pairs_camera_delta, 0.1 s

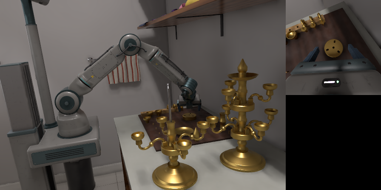R 266 81 1302, 18 55 81, 98 -5 -18, 98. Base. Camera 479, -10 -97 -23

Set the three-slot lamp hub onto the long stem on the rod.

position x=+1 y=+5 z=+3 rotation rx=+0.2 ry=-0.2 rz=-0.7 | base forward=+0 left=+0 turn_left=+0.0
